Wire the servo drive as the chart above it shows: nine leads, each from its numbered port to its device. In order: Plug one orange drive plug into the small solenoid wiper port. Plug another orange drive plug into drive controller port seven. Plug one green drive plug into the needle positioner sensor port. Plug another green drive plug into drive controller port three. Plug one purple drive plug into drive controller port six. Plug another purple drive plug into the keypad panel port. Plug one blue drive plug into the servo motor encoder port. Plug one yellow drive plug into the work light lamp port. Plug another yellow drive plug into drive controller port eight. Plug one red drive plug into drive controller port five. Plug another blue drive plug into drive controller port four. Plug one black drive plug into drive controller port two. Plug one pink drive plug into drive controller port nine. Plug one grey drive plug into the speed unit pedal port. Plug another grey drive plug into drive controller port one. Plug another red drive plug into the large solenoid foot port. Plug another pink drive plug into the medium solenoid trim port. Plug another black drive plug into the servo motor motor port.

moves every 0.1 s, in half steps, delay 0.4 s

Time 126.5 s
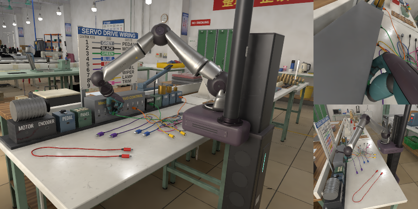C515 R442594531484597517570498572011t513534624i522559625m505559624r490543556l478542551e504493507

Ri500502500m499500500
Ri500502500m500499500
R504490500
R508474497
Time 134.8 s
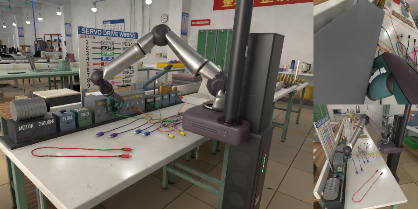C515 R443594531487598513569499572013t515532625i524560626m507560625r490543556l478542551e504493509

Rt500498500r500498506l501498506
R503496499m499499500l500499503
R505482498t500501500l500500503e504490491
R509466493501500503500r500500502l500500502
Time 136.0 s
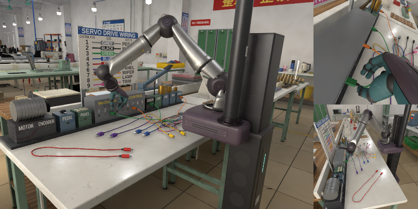C515 R448585526479596519567500574024t515527625i524567625m506566625r490540565l479540559e510484504

hold
R499502491498486499500t500499500m500501500
R497506481499470497500
R495510470497452497500
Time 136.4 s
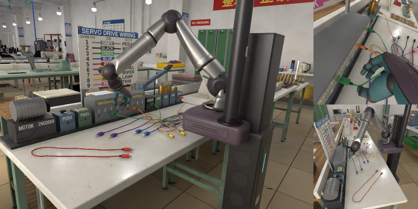C515 R451583524474594523566500575024t515527625i524567625m506566625r490540566l478539560e515479501

R492512460498438495500
R490512455498430495500
R490510451498426495500
R488508450499424493500
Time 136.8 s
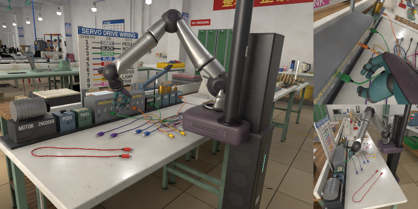C515 R451584522473594520558500581025t515527625i524567625m506567625r490540566l478539560e515478501

R488506450499424493500
R488506450499422493500
R488506450500422494500
R488506450500422494500
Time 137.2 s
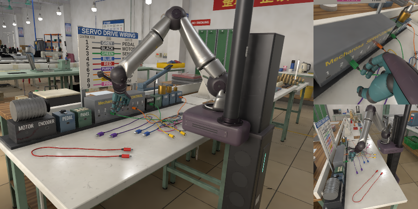C515 R448586513471596506518499598026t515526625i524567625m506567625r490540566l478539560e520475500

R486508449502424494500
R488512450502426494500
R489518452502430494500
R490526455502434494500
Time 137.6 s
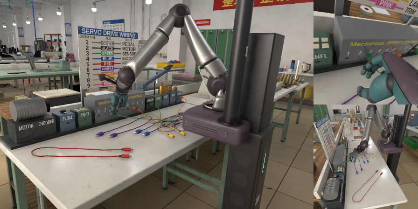C515 R446587505475597495479499598026t515526625i524567625m506567625r490540566l478539560e523473501

R490534460503440497500
R491534464503448499500
R494530472503456499500
R497520481501472498500
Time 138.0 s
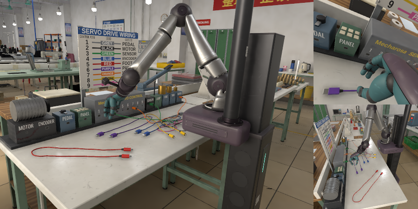C515 R444590496484598487437500578026t515526625i524567625m506567625r490540566l478539560e524472503

hold
hold
hold
hold
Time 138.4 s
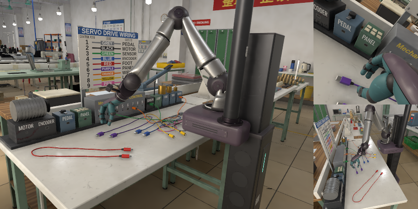C515 R442595491488598485420500560026t515526625i524567625m506567625r490540566l478539560e522475505

hold
R491510486499496502500
R481524473499490502500
R477534467499488502500
R480538470497490501500
R488534482
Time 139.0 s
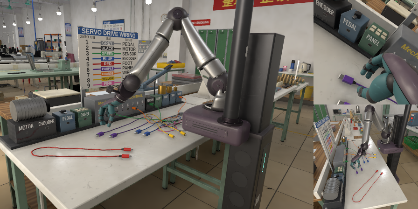C515 R442596490489598484418500557026t515526625i524567625m506567625r490540566l478539560e521475505

R496530490499498502500
R500520496
hold
hold
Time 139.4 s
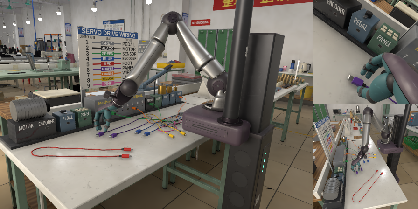C515 R438602485490598483415500552026t515526625i524567625m506567625r490540566l478539560e516480506

Rt500506500i500495500m500496500
hold
Rt500506500i500495500m500496500
Rt500505500i500495500m500496500
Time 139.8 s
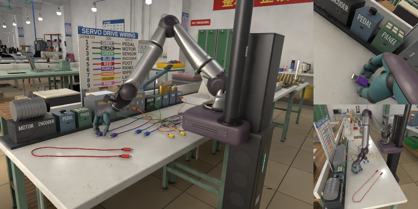C515 R437605484489598483414500552025t515526625i524567625m506567625r490540566l478539560e512483508

Rt500504500i500495500m500496501
Rt500500499i500499499m500496500
Rt500510497i499495498m500497498l501500499
Rt502523491i498490496m500492495r500500497l501501498
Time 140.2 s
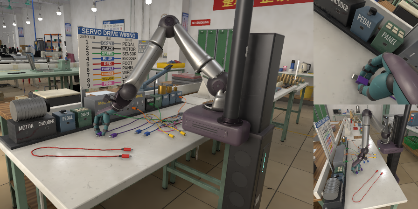C515 R437605484489598483414500552015t515532625i524562626m506563625r490540566l478539560e512484508

Rt503532487i497486495m499489494l501500497
Rt504529488r500500497l501500497
Rt504528488i498485495m499488495r500500497
Rt504527488r500500497l501500497
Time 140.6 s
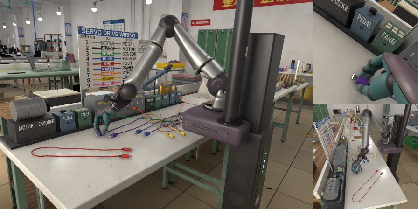C515 R437605484489598483414500552012t515533624i524560625m506561625r490540566l479539559e512483508

Rt503526489r500500497
Rt503524490i497486495m500489495r500501497l500500498
Rt503523491i497488495m500490495r500501497l500500498
Rt503521492m500491496l500501498
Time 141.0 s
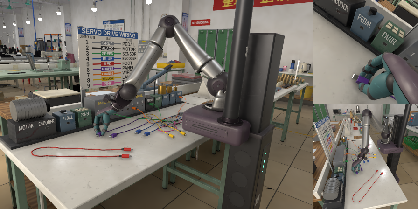C515 R437605484489598483414500552010t515535624i524560626m506561625r490540562l479539556e512484508

Rt503520492i498489496r500501498
Rl500501499
Rl500501499
R502500501t503521492r499501499
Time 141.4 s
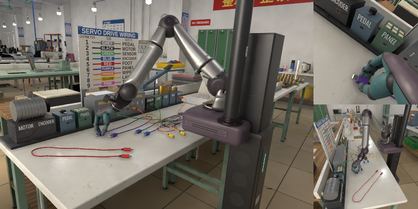C515 R437605484489598483414500552011t515535624i523560625m507561625r490541558l479539553e512484508

Rt503522492i498488496l500501499
Rm499490496r500501499
hold
Rr500501500
hold
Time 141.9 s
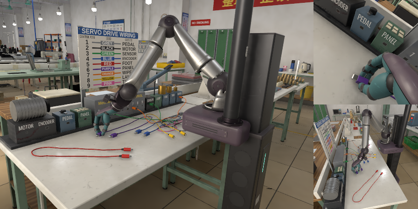C515 R437605484489598483414500552011t515535624i523560625m507560625r490542556l478541551e512484508

hold
R504480501
R507458505500504500500
R517430517500516500500t503521492i498489496m499491496
R530416532500532500500
R548422552500552500500
R559438567500566500500
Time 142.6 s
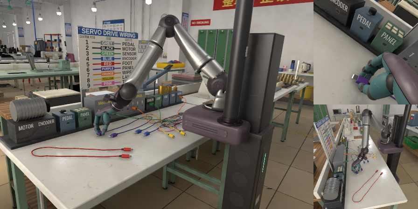C515 R437603485489598483415500552011t515535624i523560626m506561625r490543556l478542551e514482507

R568464577501574498500
R571482582501578498500
R571494582501580498500
R571498582501580498500
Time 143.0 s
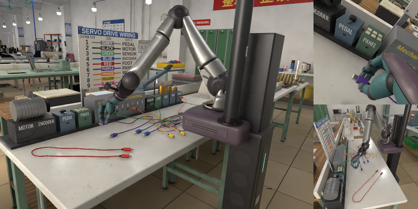C515 R442592491486598485426499568011t515535624i523560626m506561625r490543556l478542551e522474503

R571500582501580498500
R571500582501580498500
R571500582501580498500
R571500582501580498500
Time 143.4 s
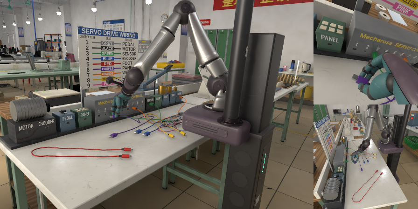C515 R453589504481598492462500593011t515535624i523560626m506560625r490543556l478542551e528469500

R569500581501578498500
R568502579501576498500
R562506572501570498500
R554510565500564500500
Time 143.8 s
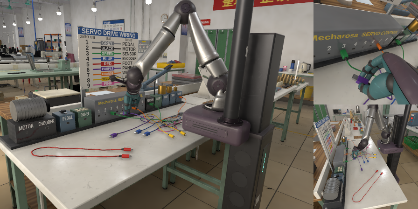C515 R464589518480598501507500600011t515535624i523560626m506560625r490543556l478542551e528469501

R545512555500552500500
R537512543500542500500
R526508527501528498500
hold
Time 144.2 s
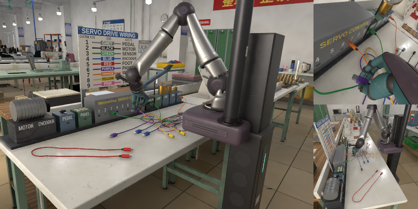C515 R474589531483598509547500588011t515535624i523560626m506560625r490543556l478542551e528470504

R507500505
hold
hold
hold
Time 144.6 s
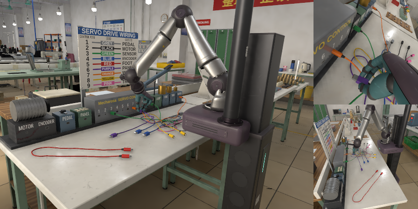C515 R480591538486598513567500575011t515535624i523560626m506560625r490543556l478542551e526473507

Rt502521492
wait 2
R480504522501498503500
R457510543503496503500
R437516561505494504500
R434516564505494504500
R444510553
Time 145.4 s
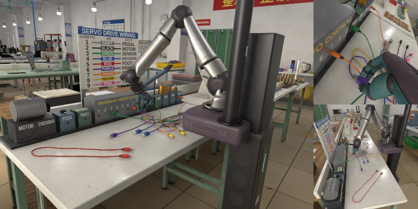C515 R480591538486598513567499574011t515535624i523560626m506560625r490543556l478542551e526473508

R460504540
R475500525501498503500
R485498516
R491498512
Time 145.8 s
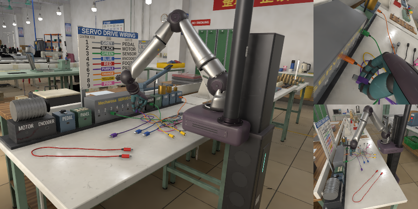C515 R471594546485598515565499576011t515535624i523560626m506560625r490543556l478542551e521478511

R493500508
R493498508
R493498508
R493498506
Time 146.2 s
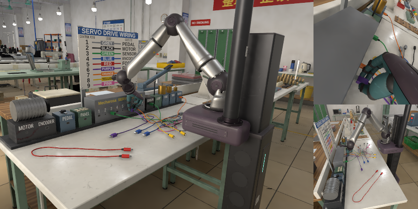C515 R465594552483597515564499577011t515535624i523560626m506560625r490543556l478542551e518481514

hold
hold
hold
Rt505530487i498484494m500486493
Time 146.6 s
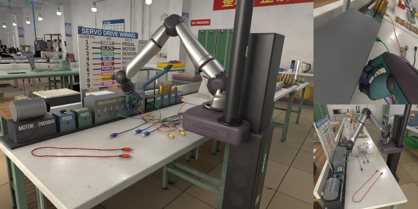C515 R464594552483597515564499577011t514535624i523560625m506561625r490543556l478542551e518482514

Rt506534484i498482493m500484492
R497500503502508501500t506535483i497481492m499483491
R492500503502526501500t506534483
R488500504501536503500t506534484i497482493
R489500506499536502500t508533484m500484492
